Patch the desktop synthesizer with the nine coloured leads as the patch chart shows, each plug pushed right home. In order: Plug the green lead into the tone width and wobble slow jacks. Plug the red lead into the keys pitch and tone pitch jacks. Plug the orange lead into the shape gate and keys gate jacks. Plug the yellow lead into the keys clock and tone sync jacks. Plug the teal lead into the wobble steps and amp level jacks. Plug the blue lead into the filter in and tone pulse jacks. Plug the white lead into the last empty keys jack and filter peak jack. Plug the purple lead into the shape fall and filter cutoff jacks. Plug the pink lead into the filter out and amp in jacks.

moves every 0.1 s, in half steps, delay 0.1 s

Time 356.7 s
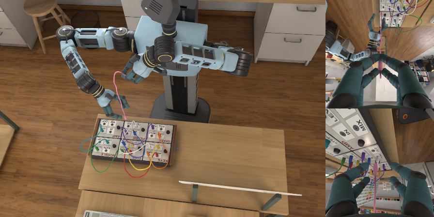C561 R429811419559574469546500589046t519469631i519531631m481531631r481469631e363774505 L452730413434574509487500401000t519505631i519494632m481492630r481511630e554727421

hold
hold
hold
hold
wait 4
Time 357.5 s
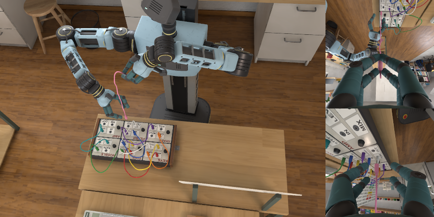C561 R429811419559574469546500589046t519469631i519531631m481531631r481469631e363774505 L452730413434574509487500401000t519505631i519494632m481492630r481511630e554727421

R518494489t500507501i500492500m500492500r500507501
R531488477t500501500i500497499m500497499r500502500
R540486468t500505499i500491498m500491498r500508499
R540486468t500505500i500495500m500495500r500505500
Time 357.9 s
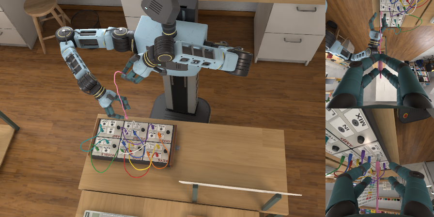C561 R431810417559574469546500589039t519472631i519527631m481527631r481472631e363774502 L452730414434574509487500401000t519505631i519494632m481492630r481511630e554727421

R529490480499500499500t500504500r500505500
R517492491t500504501i500497501m500497501r500504501
Rt500501500i500498500m500498500r500502500
Rt500505499i500492498m500492498r500508498
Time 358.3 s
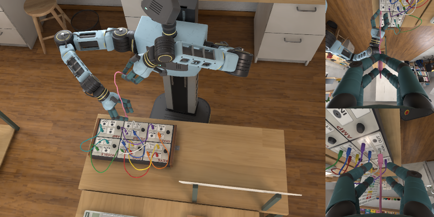C561 R436809413560574469546500589028t519477631i519522631m481522631r481478631e363772496 L453730413434574509487500401000t519505631i519494632m481492630r481511630e554727421

Rt500502499i500497499m500497499r500503499
Rt500505499i500493498m500493498r500507498
Rt500500501i500502501m500502501r500498501
hold
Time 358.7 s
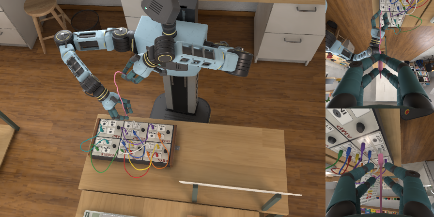C561 R436809413560574469546500589020t519481631i519517630m481517630r481483630e363772496 L452730413434574509487500401000t519505631i519494632m481492630r481511630e554727421

R506500503t500503500i500498501m500498501r500502501
R510502504t500505500
R512502505501500501500t500505500
Rt500504500i500496500m500496500r500504500
Rt500505500i500496500m500496500r500504500
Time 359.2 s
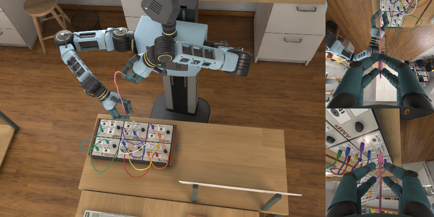C561 R436809414560574469546500589014t519485631i519515631m481515631r481485631e363772495 L452730413434574509487500401000t519505631i519494632m481492630r481511631e554727421

Rt500505500i500496500m500496500r500504500
Rt500505500i500496500m500496500r500504500
Rt500505500i500496500m500496500r500504500
Rt499500500i500501500m500496500r500504500
